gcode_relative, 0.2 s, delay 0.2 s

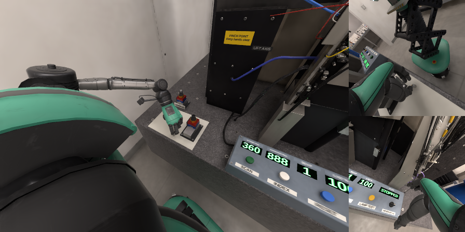R 455 -360 991, 0 0 -100, 100 0 0, 96, tips 15 -12 123, 21 106 124, 4 106 125, -13 107 122, -28 104 102. L 335 357 773, 1 1 -100, 34 94 1, 15, tips 16 -34 123, 23 -63 125, 6 -65 124, -10 -40 65, -22 -39 59. Base. Head 45 41. Camera 130 60 1257, 42 54 -73, 70 -71 -12

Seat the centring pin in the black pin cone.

T2 G91 G1 X-0.8 Y-0.6 Z-4.5 A0.0 B0.0 C0.0 S25.1
